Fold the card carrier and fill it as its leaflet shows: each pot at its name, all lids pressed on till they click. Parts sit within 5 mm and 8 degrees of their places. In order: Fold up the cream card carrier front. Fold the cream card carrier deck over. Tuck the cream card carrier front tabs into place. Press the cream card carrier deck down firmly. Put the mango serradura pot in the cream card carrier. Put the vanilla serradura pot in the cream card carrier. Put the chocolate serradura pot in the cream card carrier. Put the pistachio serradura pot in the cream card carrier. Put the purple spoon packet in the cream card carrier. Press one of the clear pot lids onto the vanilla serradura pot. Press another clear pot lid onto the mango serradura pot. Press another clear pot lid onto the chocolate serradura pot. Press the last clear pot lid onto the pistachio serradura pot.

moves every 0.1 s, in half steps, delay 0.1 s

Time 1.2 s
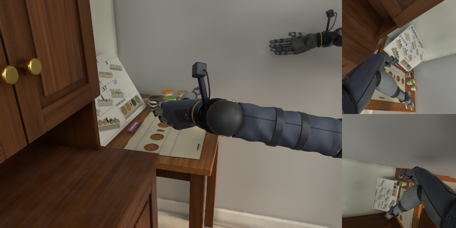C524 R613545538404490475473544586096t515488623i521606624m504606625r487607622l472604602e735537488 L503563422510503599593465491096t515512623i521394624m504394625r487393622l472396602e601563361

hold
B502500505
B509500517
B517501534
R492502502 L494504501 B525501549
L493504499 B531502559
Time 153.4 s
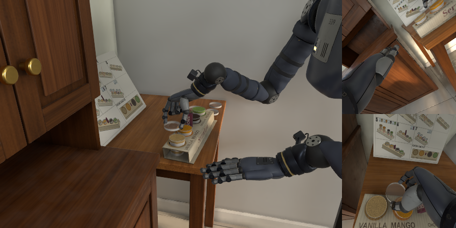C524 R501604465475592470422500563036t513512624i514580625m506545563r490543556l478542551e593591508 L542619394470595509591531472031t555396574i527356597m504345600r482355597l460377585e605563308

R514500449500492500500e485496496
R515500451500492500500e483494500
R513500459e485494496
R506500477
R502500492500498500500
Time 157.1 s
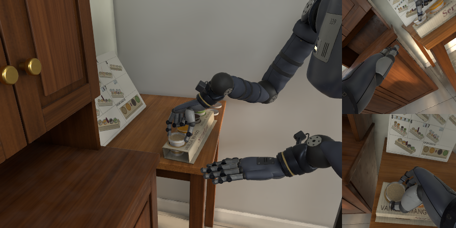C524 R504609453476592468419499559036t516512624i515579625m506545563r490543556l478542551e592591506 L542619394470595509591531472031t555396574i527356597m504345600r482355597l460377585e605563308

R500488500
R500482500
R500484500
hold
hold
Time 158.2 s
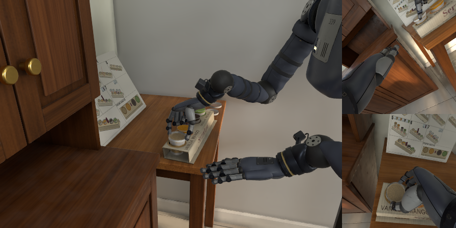C524 R504608453477592469419500559035t513512624i514579625m506545563r490543556l478542551e592591506 L542619394470595509591531472031t555396574i527356597m504345600r482355597l460377585e605563308

hold
R501500502t503524496
hold
hold
hold
R500504500
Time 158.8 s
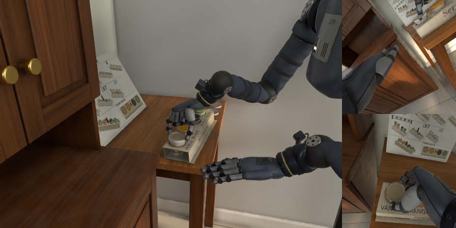C524 R504608453477592469419500559036t514512624i514579625m506545563r490543556l478542551e592591506 L542619394470595509591531472031t555396574i527356597m504345600r482355597l460377585e605563308

R500508500
hold
hold
Rt501518498i503482498
Rt500506500i501494500
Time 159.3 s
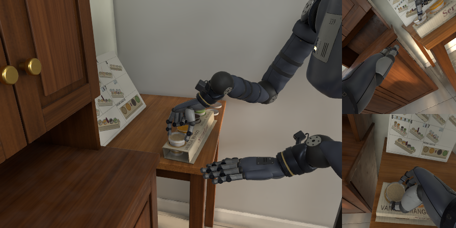C524 R504608453477592468419500559036t515512624i515579625m506545563r490543556l478542551e592591506 L542619394470595509591531472031t555396574i527356597m504345600r482355597l460377585e605563308

Rt500499500i500501500
Rt500498500i499502500
Rt500497500i499503500
Rt500496500i500503500
Rt500492500i500508500m500499505r500498504l500498503
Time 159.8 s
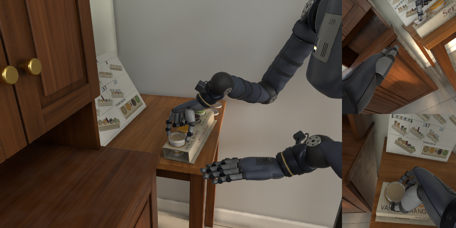C524 R504609453477592468419500559041t515508624i514584626m506545563r490543556l478542551e592591506 L542619394470595509591531472031t555396574i527356597m504345600r482355597l460377585e605563308

Rt500494500m500498507r500499503l500499503
Rt500497500m500499509r500498507l501498506
Ri500501500m500500506r500499504l501499503
Rm500501504l501498504
Rr500500502l501499503
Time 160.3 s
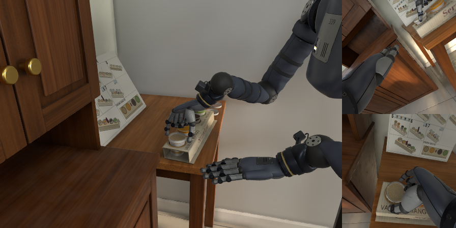C524 R504609453477592469419500559049t515503624i515590626m507543573r490540562l479539556e592591506 L542619394470595509591531472031t555396574i527356597m504345600r482355597l460377585e605563308

R500496500r500500502
R501478502m500500501r500500502l500500502e489494505
R502458506500502500500r500500502
R507442527500506500500r500500502
R512436550500510500500
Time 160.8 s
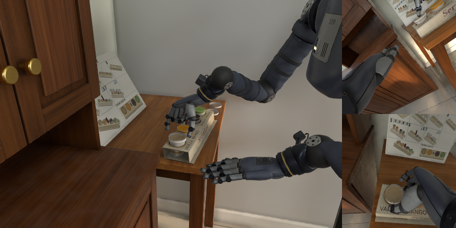C524 R505601455476592469420500561049t515503624i515590626m506544574r490540565l479539559e590590507 L542619394470595509591531472031t555396574i527356597m504345600r482355597l460377585e605563308

R517452571500520500500
R522474585500528500500e517498532
R524490595500532500500e530500540
R526498601500532500500e537500540
R527500603500532500500e542498539
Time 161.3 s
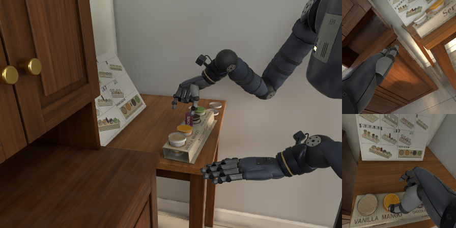C524 R511594479469592475438500578049t515503624i515590626m506544574r490540566l479539559e596589516 L542619394470595509591531472031t555396574i527356597m504345600r482355597l460377585e604563308

R527500603500532500500e542496539
R526500601500530500500e541494538
R526502601502530499500e538494534
R524504602502532499500e537492533
R524510602500532500500e540492530
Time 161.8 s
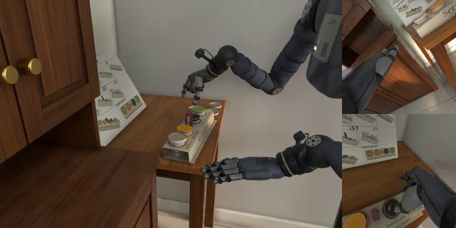C524 R518594507463592485463500593049t515503624i515590626m506544574r490540566l479539559e607588526 L542619394470595509591531472031t555396574i527356597m504345600r482355597l460377585e605563308

R525520599500530500500e544492528
R525530597500530500500e546494524
R523540593500528500500e546494517
R522548589502528499500e542496512
R521550583503526501500e537496508
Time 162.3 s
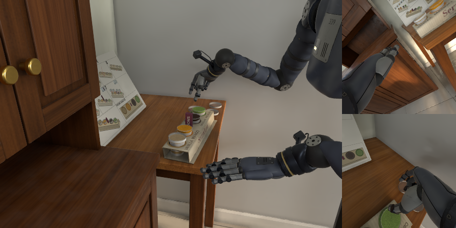C524 R524603533461592495489500599049t515503624i515590626m506544574r490540566l479539559e620586532 L542619394470595509591531472031t555396574i527356597m504345600r482355597l460377585e605563308

R518548575501524502500e531498506
R515538560500518500500
R512528543500512500500
R508514522
R502504506
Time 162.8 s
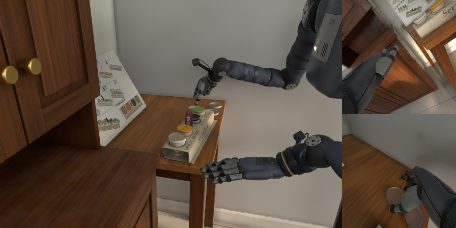C524 R528612548460592501503500600049t515503624i515590626m506544574r490540566l479539559e625585533 L542619394470595509591531472031t555396574i527356597m504345600r482355597l460377585e605563308

R500500500502502499500
R499500498
hold
hold
hold
R500518500
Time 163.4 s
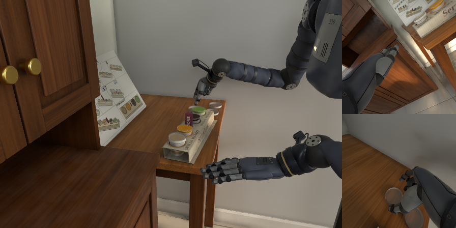C524 R528612548460592502504500600049t515503624i515590626m506544574r490540566l479539559e625586533 L542619394470595509591531472031t555396574i527356597m504345600r482355597l460377585e605563308

R499538498
R501548497
R502544499
R502526499
R500508500
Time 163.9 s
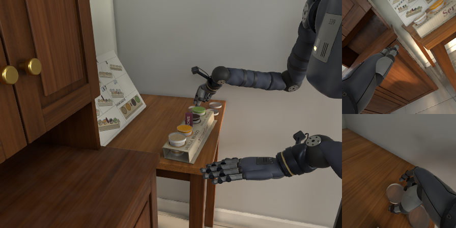C524 R528622547461592502504500600049t515503624i515590626m506544574r490540566l479539559e626587530 L542619394470595509591531472031t555396574i527356597m504345600r482355597l460377585e605563308

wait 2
Rt500504500i500497500
Rt500505500i500496500
hold
Rt500504500i500496500
Rt500504500i500496500
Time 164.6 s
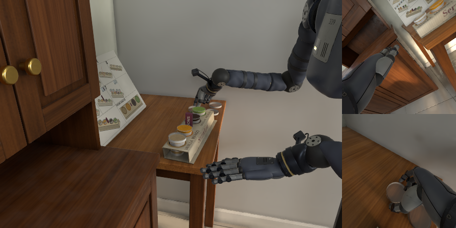C524 R528622547460592502504500600042t515508624i515586626m506544574r490540566l479539559e626587530 L542619394470595509591531472031t555396574i527356597m504345600r482355597l460377585e605563308

Rt500504500i500496500
Rt500504500i500496500
Rt500504500i500495500
Ri501496500
Rt501512499i501487499m500500497r500500498l500501498
Rt502521497i503479497r500500497l501500497
Rt502523496i502478496m500500497l501501497
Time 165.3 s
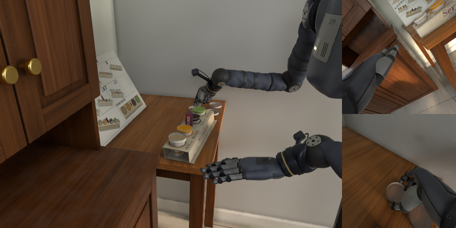C524 R528622547460592502504500600036t515512624i515581626m506544573r490540565l478539558e626587530 L542619394470595509591531472031t555396574i527356597m504345600r482355597l460377585e605563308

Rt501525496i502476496m500500497r500500497l501501497
Rt502524496m500500497r500500497
Rm500500497l500500498
Rm500500497r500500497l500500498
R500500500
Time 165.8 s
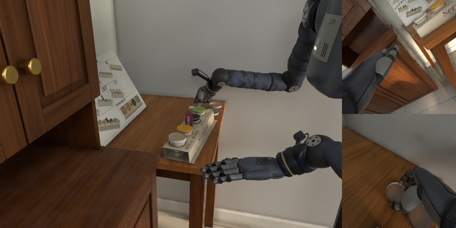C524 R528622547460592502504500600035t515513624i515581625m507544568r490540561l479540555e626587530 L542619394470595509591531472031t555396574i527356597m504345600r482355597l460377585e605563308

R500488500m500500497r500501497l500501498e501494509
R500476500
R500472500t501524496m500500497r500501498l500501498
R500474500
R500482500
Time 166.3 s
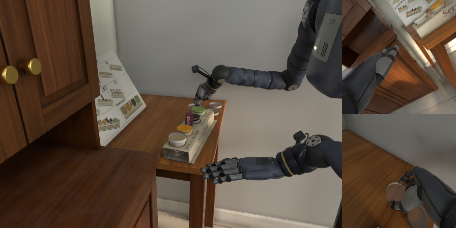C524 R528618547460592502504500600035t515513624i515581625m507544564r490541557l478541552e626586531 L542619394470595509591531472031t555396574i527356597m504345600r482355597l460377585e605563308

Rm500501499r499501499
hold
hold
R500480500
R499456498
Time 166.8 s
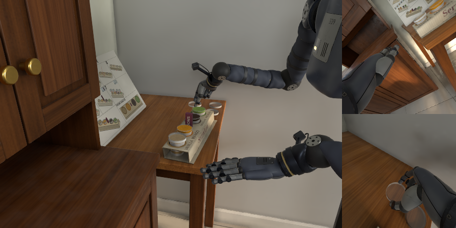C524 R528615547460592502504500600035t515513624i515581625m507545563r490542556l478541551e625586532 L542619394470595509591531472031t555396574i527356597m504345600r482355597l460377585e605563308

R497432492e481492515
R497420485500498500500e473490517
R496430476500488500500e479490515
R493452468500478500500e490490514
R491470465500470500500e501488516
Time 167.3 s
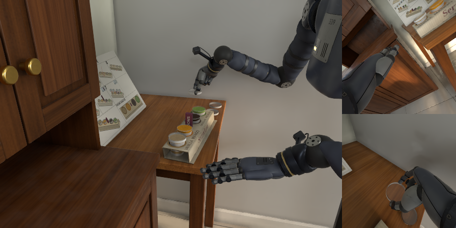C524 R527597542460592499496500600035t515513624i515581625m507545563r490542556l478541551e620584536 L542619394470595509591531472031t555396574i527356597m504345600r482355597l460377585e605563308

R491482462500466500500
R492490460498464501500
R490494461498466501500
R493498476500478500500
R499500491
